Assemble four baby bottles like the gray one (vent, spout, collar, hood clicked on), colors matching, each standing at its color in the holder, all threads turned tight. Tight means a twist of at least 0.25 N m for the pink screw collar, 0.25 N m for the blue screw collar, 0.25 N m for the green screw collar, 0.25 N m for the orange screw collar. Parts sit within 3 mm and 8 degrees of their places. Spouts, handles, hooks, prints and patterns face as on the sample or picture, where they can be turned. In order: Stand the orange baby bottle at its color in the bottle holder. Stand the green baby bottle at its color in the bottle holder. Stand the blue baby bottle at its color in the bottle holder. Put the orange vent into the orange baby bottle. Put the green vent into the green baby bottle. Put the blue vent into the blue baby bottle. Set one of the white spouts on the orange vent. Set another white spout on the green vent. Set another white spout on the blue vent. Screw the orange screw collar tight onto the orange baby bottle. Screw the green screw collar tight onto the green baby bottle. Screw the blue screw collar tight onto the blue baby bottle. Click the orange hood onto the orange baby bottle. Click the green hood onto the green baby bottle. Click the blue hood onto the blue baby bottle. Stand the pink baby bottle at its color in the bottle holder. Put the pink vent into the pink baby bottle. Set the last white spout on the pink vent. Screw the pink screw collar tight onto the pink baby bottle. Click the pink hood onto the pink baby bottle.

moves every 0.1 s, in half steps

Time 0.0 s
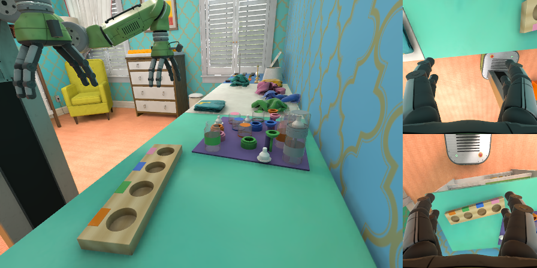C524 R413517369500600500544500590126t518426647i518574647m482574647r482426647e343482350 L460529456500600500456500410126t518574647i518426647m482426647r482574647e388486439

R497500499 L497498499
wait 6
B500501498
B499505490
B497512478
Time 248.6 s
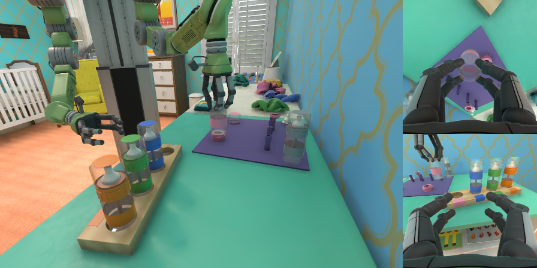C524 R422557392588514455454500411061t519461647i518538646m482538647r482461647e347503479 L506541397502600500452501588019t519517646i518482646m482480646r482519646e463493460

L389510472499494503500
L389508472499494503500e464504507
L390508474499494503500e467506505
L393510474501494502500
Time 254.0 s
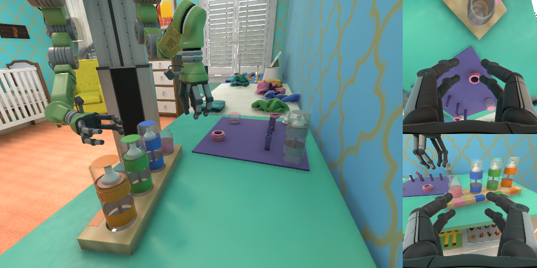C524 R422557392588514455454500411061t519461647i518538646m482538647r482461647e347503479 L492545398501600500446500584039t518528647i518472647m482473646r482528646e456496465

L597510542500502500500
L597510542
L597510542
L598510544
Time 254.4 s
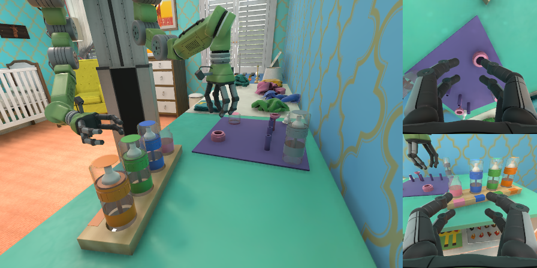C524 R422557392588514455454500411061t519461647i518538646m482538647r482461647e347503479 L515548407500600500447500585039t518528647i518472647m482473646r482528646e463497465

L599510543501502497500
L598510541
L597508542
L597508542499502498500
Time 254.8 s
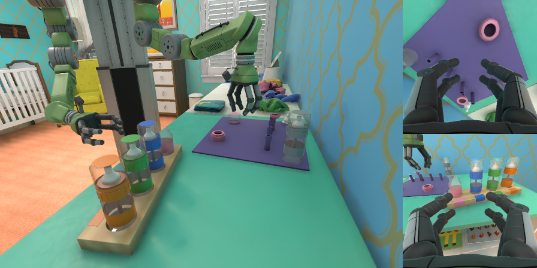C524 R422557392588514455454500411061t519461647i518538646m482538647r482461647e347503479 L536551416500600500448500585039t518528647i518472647m482473646r482528646e473497463

L597510542
L597510542
L597510542
L593510540502502499500
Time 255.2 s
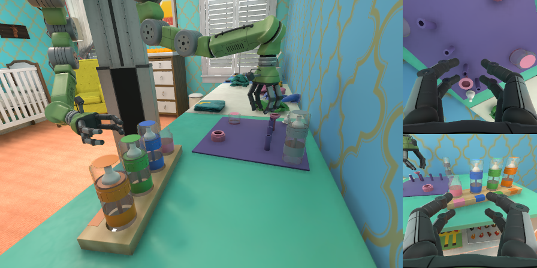C524 R422557392588514455454500411061t519461647i518538646m482538647r482461647e347503479 L556553425500600500448500586039t518528647i518472647m482473646r482528646e487494462

L582512535
L562510526
L540508517
L517504508
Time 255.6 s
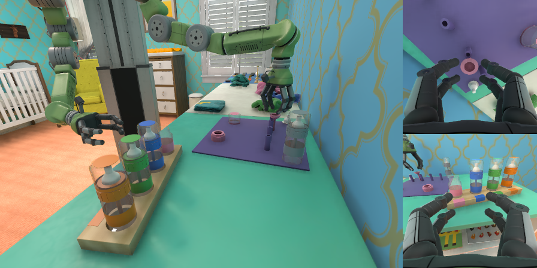C524 R422557392588514455454500411061t519461647i518538646m482538647r482461647e347503479 L568556430499600501449499586039t518528647i518472647m482473646r482528646e498490462

L502500503499500498500
hold
hold
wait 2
L498498501
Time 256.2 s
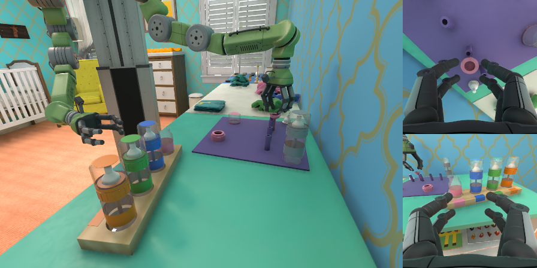C524 R422557392588514455454500411061t519461647i518538646m482538647r482461647e347503479 L568556430500600500449500586039t518528647i518472647m482473646r482528646e498490462

hold
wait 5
L496508500
L496520500499500498500t500497500i500503500m500502500r500498500
L497524502t500495500i500505500m500504500r500496500
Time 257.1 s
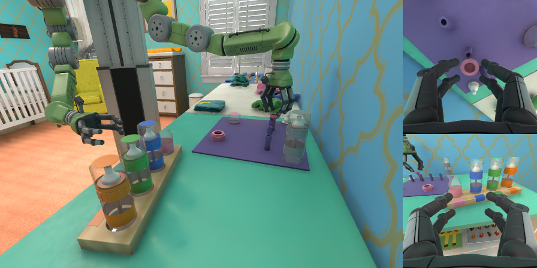C524 R422557392588514455454500411061t519461647i518538646m482538647r482461647e347503479 L568558430500600500449500586039t518527647i518473647m482473646r482528646e498491462

L499520503i500505500r500496500
L499510503t500495500i500505500m500504500r500496500
Lt500495500i500505500m500504500r500496500
L498498501t500495500i500505500r500496500
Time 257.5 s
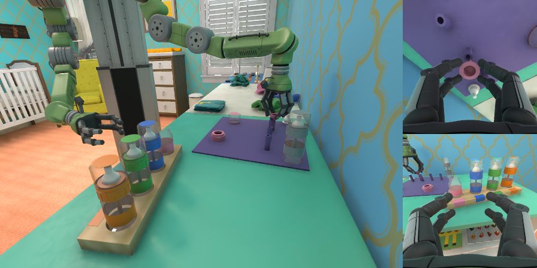C524 R422557392588514455454500411061t519461647i518538646m482538647r482461647e347503479 L568561430500600500449500586026t518521647i518479647m482477646r482523646e498492462

Lt500495500i500505500m500504500r500496500
Lt501500500i500501500m500499501r500496501
Lt500499499i500501499m500500501r500500501
Lt500498499i500503499m500502499r500499499
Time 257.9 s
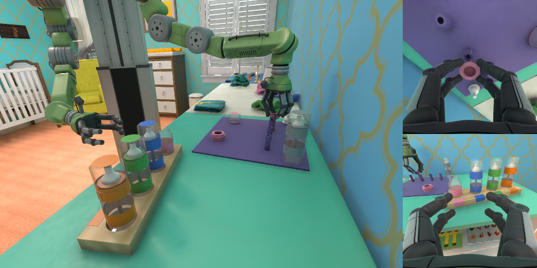C524 R422557392588514455454500411061t519461647i518538646m482538647r482461647e347503479 L568561430500600500449500586023t519519647i518481647m482478647r482520647e498492462

hold
Lm500502499
hold
Lr500498500
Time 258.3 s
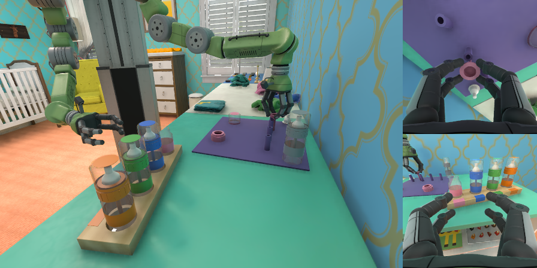C524 R422557392588514455454500411061t519461647i518538646m482538647r482461647e347503479 L568561430500600500449500586021t518518646i518481647m482479646r482521646e498492462

hold
L498494501
L498474501
Re500498500 L496448500e498496501
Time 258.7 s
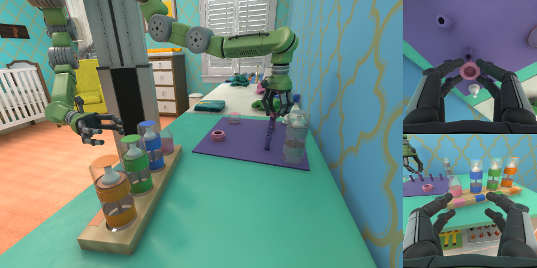C524 R422557392588514455454500411061t519461647i518538646m482538647r482461647e347503479 L568560430500600500449500586021t518518646i518481647m482479646r482521646e498491462

Re499504503 L493422500500502500500e496488500
L482410495500506500500e492482498
L453430483500520500500
L423462469501532502500
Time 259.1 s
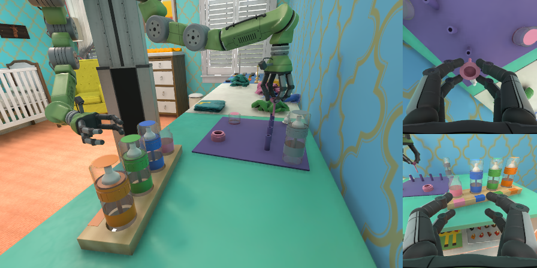C524 R422557392588514455454500411061t519461647i518538646m482538647r482461647e347503479 L566545429501600500452501588021t518518646i518481647m482479646r482520646e494490462

L405482464501538502500
L403484460501538502500
L403488460499540503500
L403488460499540503500
